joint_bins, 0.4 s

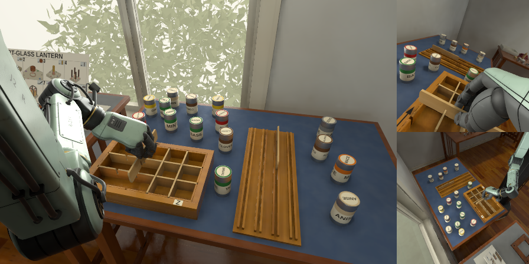R joints -49 3 93 -43 -108 122, 448 182 121, 26 -2 -96, 20 -98 7, 1, tips 19 46 148, 31 66 150, 8 66 150, -14 52 67. Torso joints 819. Base. Camera 18 -219 622, 71 36 -61, 43 -90 -3

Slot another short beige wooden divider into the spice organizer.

120 135 107 132 132 144 0 128 128 128 128 128 128 128 128 128 128 128 128 128 128 128 128
